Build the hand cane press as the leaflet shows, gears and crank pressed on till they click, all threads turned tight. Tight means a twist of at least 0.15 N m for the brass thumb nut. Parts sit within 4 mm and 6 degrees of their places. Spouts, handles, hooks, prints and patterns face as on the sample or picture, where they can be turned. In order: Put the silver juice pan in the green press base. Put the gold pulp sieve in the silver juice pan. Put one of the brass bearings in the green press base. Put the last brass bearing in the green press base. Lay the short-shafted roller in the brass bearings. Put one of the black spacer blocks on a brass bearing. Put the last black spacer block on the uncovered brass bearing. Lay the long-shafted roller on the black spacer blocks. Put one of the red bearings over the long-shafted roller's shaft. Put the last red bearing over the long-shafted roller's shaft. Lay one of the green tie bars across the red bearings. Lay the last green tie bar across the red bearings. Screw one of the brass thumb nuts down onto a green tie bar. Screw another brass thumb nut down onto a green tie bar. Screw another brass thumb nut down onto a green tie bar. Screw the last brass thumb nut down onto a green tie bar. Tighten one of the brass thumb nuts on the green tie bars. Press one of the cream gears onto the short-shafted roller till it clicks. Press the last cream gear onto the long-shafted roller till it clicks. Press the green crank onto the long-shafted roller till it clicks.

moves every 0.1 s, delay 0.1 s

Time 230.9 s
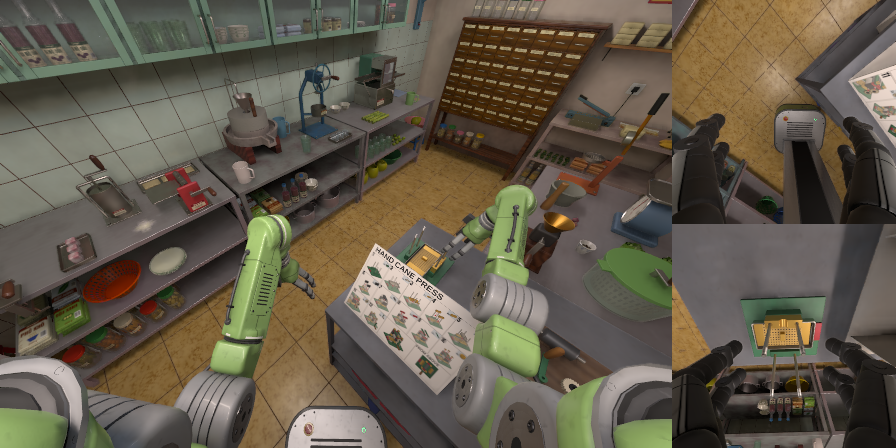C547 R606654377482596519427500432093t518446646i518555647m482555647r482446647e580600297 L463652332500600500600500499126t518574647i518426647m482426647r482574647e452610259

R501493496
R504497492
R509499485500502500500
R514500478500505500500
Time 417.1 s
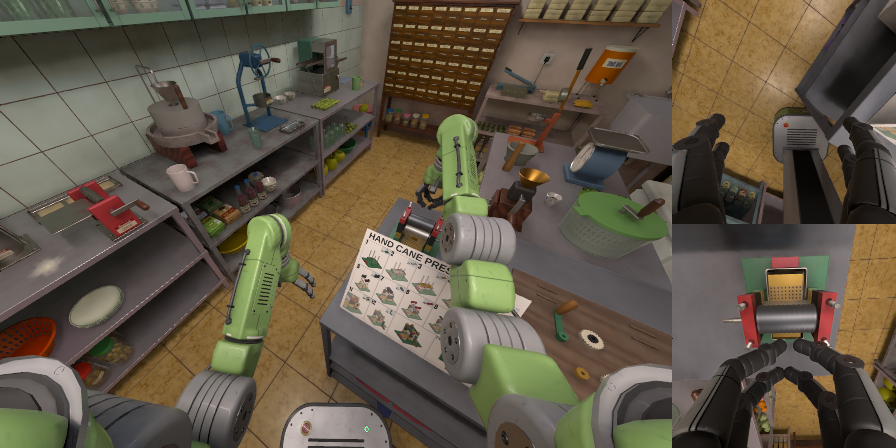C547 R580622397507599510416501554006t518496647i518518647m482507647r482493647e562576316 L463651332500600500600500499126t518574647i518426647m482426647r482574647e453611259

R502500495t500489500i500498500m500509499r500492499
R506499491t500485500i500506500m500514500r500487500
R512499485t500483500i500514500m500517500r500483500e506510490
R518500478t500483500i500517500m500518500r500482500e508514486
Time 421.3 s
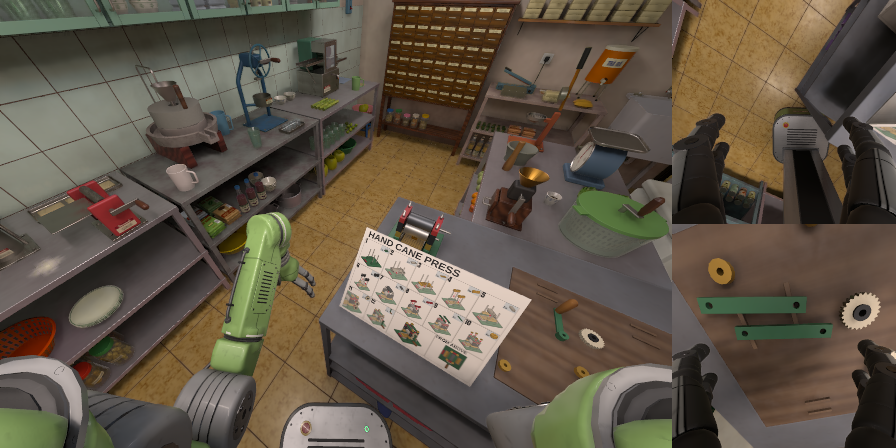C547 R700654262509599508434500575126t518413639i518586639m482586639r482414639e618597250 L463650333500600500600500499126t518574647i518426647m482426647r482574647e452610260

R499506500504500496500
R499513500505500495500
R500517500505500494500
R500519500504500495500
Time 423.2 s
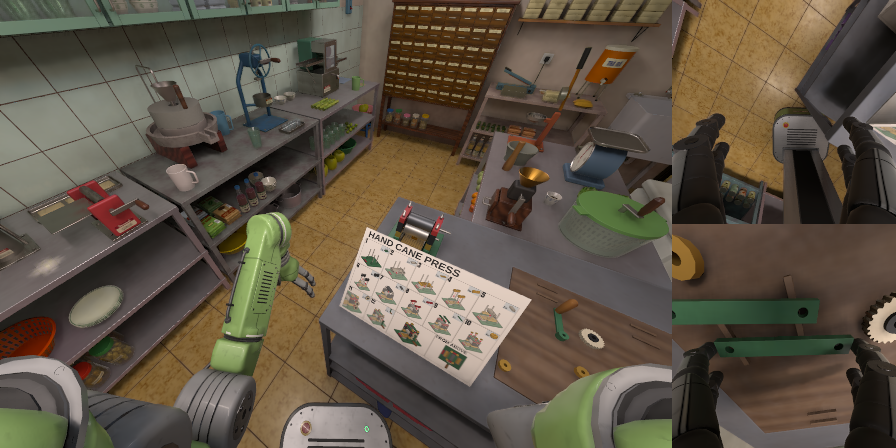C547 R701666263518597516434500575126t518420643i518580644m482581643r482419643e613607248 L463650333500600500600500499126t518574647i518426647m482426647r482574647e452610260

Rt500504502i500500499m500494503r500506503
Rt500500499i500501499m500494502r500506502
Rm500494501r500506501
Rt500499499m500496501r500504501
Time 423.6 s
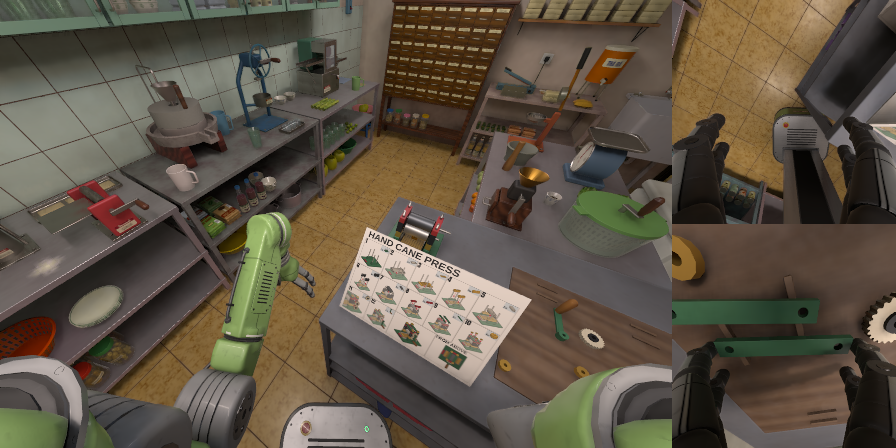C547 R701666263518597516434500575126t518421643i518579643m482574646r482426646e613607248 L463650333500600500600500499126t518574647i518426647m482426647r482574647e452610260

Rm500494500r500506500
Rm500494500
Rm500495500r500505500
Rm500495500r500505500
Rm500495500r500505500
Rm500495500r500505500
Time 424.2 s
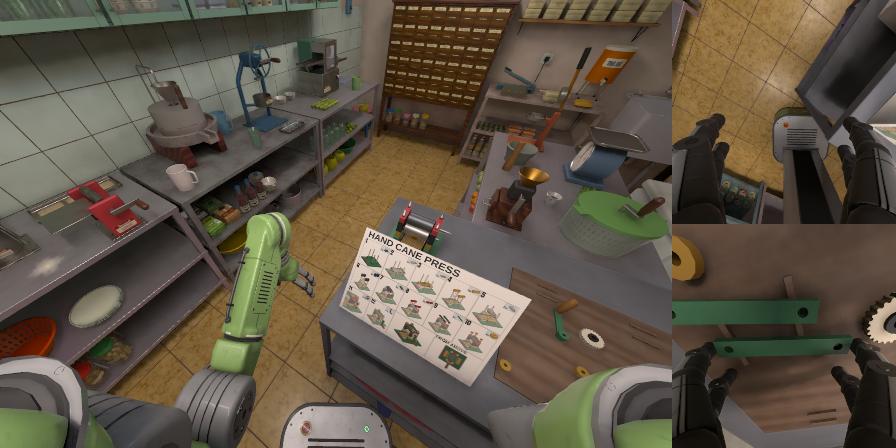C547 R701666263518597516434500575126t518420643i518579643m482564647r482435647e613607248 L463650333500600500600500499126t518574647i518426647m482426647r482574647e452610260

Rm500495500r500505500
Rm500495500r500505500
Rm500495500r500505500
Rm500495500r500505500
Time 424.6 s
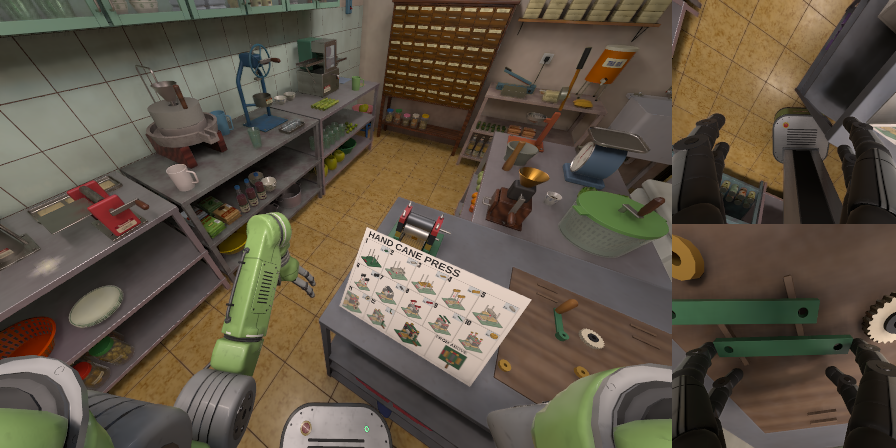C547 R701666263518597516434500575126t518420643i518579643m482557647r482443647e613607248 L463650333500600500600500499126t518574647i518426647m482426647r482574647e452610260

Rm500495500r500505500
Rm500495500r500505500
Rm500495500r500505500
Rm500495500r500505500
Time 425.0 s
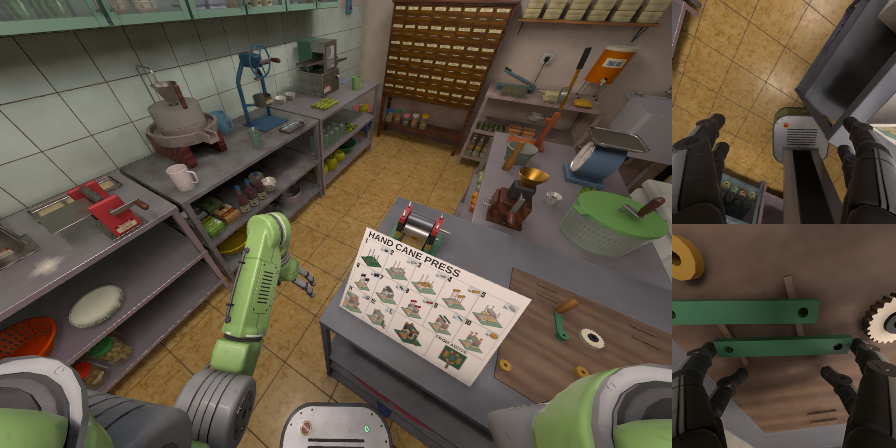C547 R701666263518597516434500575126t518420643i518579643m482551646r482449646e613607248 L463650333500600500600500499126t518574647i518426647m482426647r482574647e452610260

Rm500495500r500505500
Rm500495500r500505500
Rm500495500r500505500
Rm500495500r500505500
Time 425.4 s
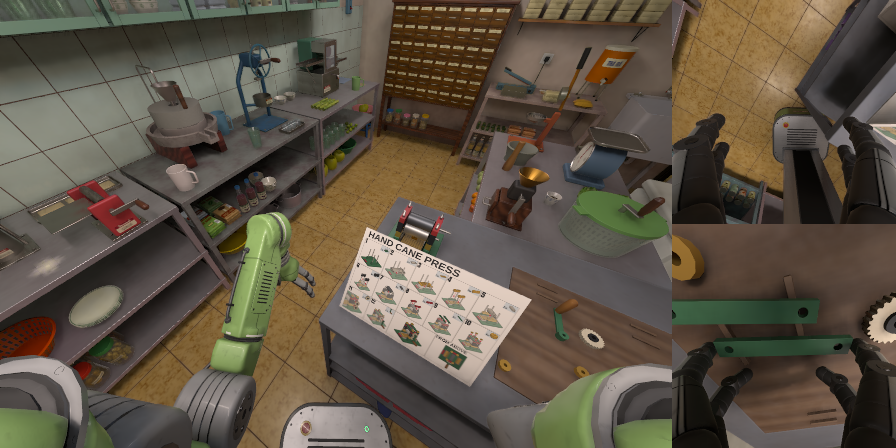C547 R701666263518597516434500575126t518420643i518579643m482545646r482454646e613607248 L463650333500600500600500499126t518574647i518426647m482426647r482574647e452610260

Rm500495500r500505500
Rm500495500r500505500
Rm500495500r500505500
Rm500495500r500505500
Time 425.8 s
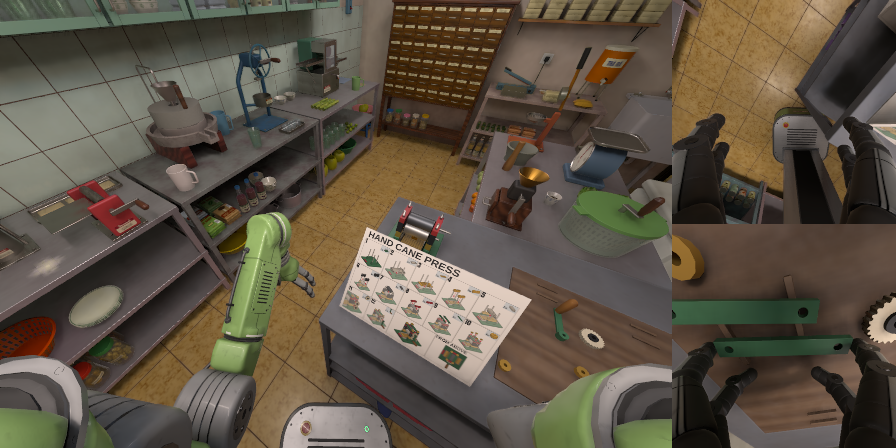C547 R701666263518597516434500575126t518420643i518579643m482539646r482460646e613607248 L463650333500600500600500499126t518574647i518426647m482426647r482574647e452610260

Rm500495500r500505500
Rm500495500r500505500
Rm500495500r500505500
Rm500495500r500505500
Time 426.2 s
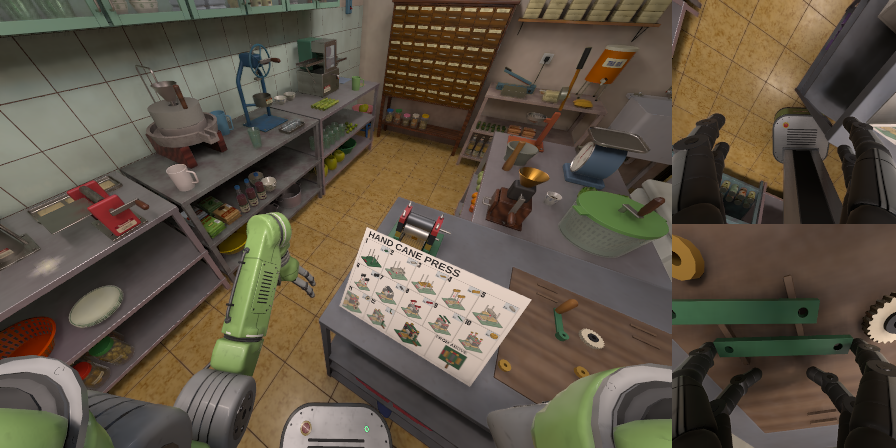C547 R701666263518597516434500575126t518420643i518579643m482534647r482466647e613607248 L463650333500600500600500499126t518574647i518426647m482426647r482574647e452610260

Rm500495500r500505500
Rm500495500r500505500
Rm500495500r500505500
Rm500495500r500505500
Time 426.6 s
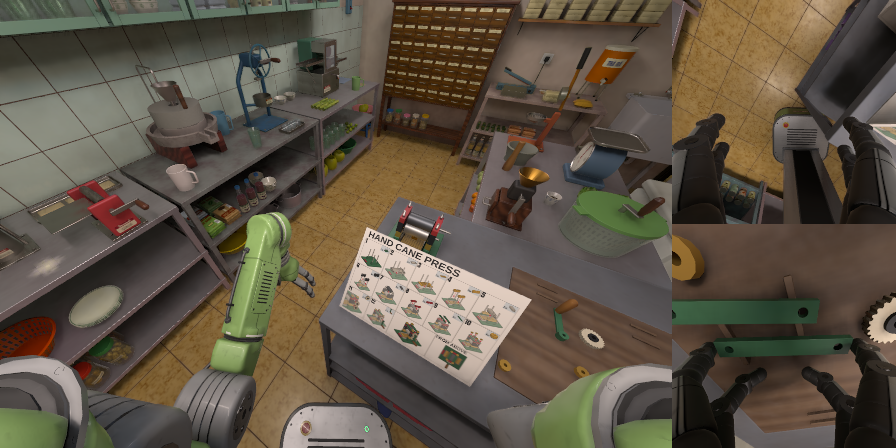C547 R701666263518597516434500575126t518420643i518579643m482528647r482472647e613607248 L463650333500600500600500499126t518574647i518426647m482426647r482574647e452610260

Rm500495500r500505500
Rm500495500r500505500
Rm500495500r500505500
Rm500495500r500505500
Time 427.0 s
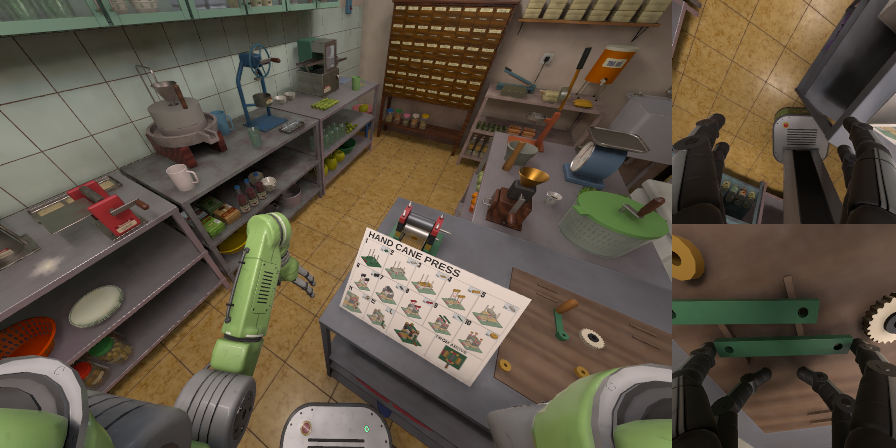C547 R701666263518597516434500575126t518420643i518579643m482522647r482478647e613607248 L463650333500600500600500499126t518574647i518426647m482426647r482574647e452610260

Rm500495500r500505500
Rm500495500r500505500
Rm500495500r500505500
Rm500495500r500505500
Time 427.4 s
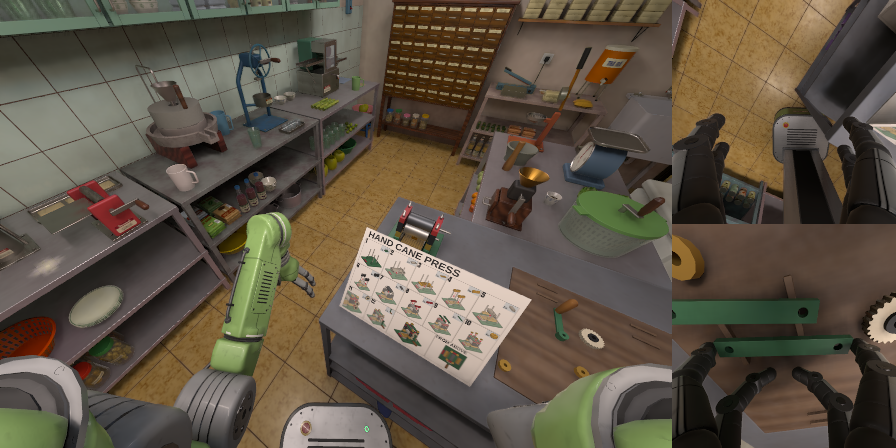C547 R701666263518597516434500575126t518419643i518579643m482516647r482484647e613607248 L463650333500600500600500499126t518574647i518426647m482426647r482574647e452610260

Rm500495500r500505500
Rm500495500r500505500
R499497499m500495500r500505500
R499493499m500495500r500505500
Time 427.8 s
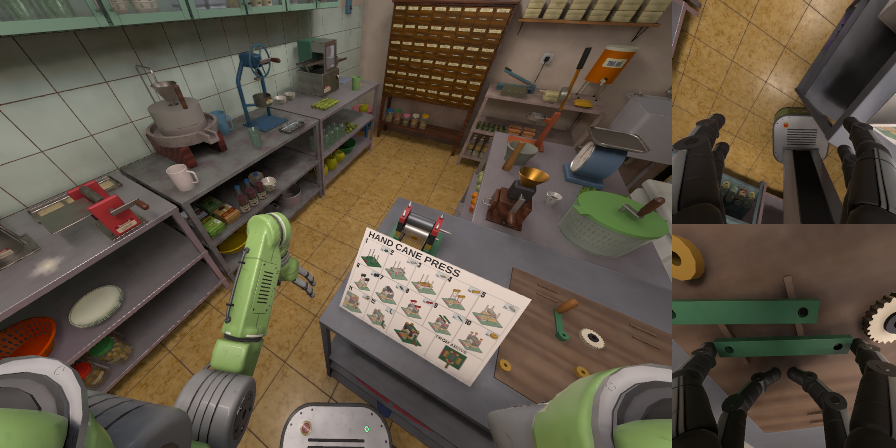C547 R701666263518597516434500575126t518419643i518579643m482510647r482489647e613607248 L463650333500600500600500499126t518574647i518426647m482426647r482574647e452610260

R497487501m500495500r500505500
R494480505t500511504i500495502m500496498r500504498
R486480514t500529505i500484506m500487493r500513493
R476486525t500520503i500496503m500497500r500503500
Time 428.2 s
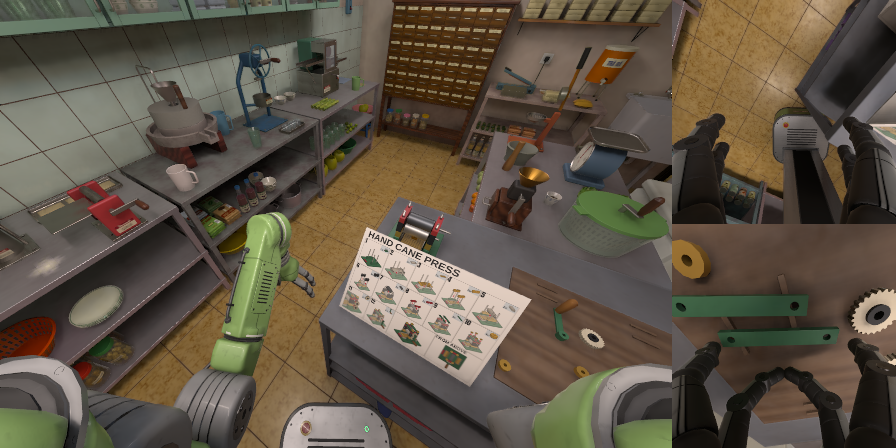C547 R700661264518597516434500575126t518423644i518578644m482507647r482493647e612607248 L463650333500600500600500499126t518574647i518426647m482426647r482574647e452610260

R467491535500499500500t500515500i500498501
R463491540500498500500t500509499i500497499
R461488543501497500500t500509499i500497499
R460486543501497501500t500508500i500497500
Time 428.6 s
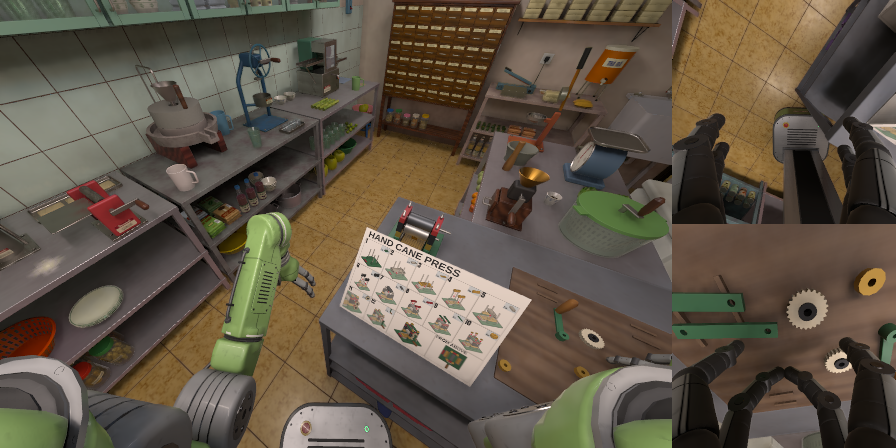C547 R688656278518597516434501575106t518448647i518570647m482507648r482493648e602611254 L463650333500600500600500499126t518574647i518426647m482426647r482574647e452610260

R461484542500497501500t500506500i500496500
R461482542500497501500t500505500
R461480543501497501500t500505500i500496500
R461479542501497501500t500505500i500496500
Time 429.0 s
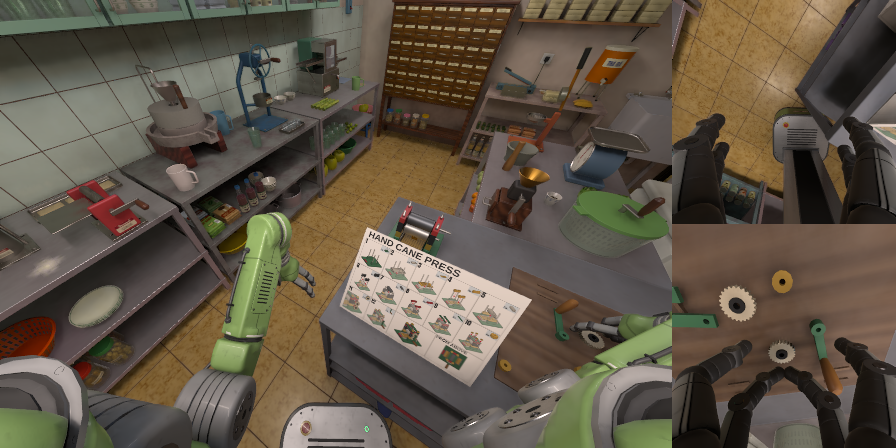C547 R669648298518597517430500572091t518458647i518564647m482507648r482493648e591612259 L463650333500600500600500499126t518574647i518426647m482426647r482574647e452610260

R462478541500497501500t500505500
R462477542500496501500t500505500i500496500
R462478542500496500500t500505500i500496500
R462478541500496500500t500505500
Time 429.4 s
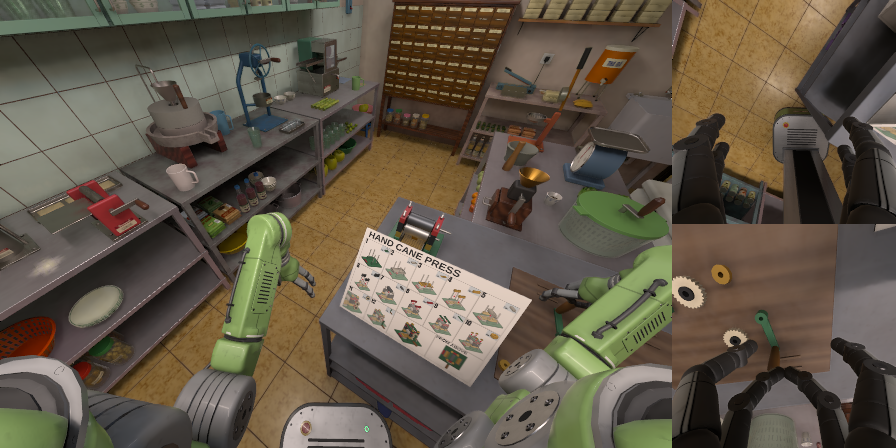C547 R653639316517597518427500568080t518464647i518560647m482507648r482493648e584609265 L463650333500600500600500499126t518574647i518426647m482426647r482574647e452610260

R461478541501496501500t500505500i500496500
R461478541501496501500t500505500i500496500
R462479541500497501500t500505500i500496500
R462480541500497500500t500505500i500496500
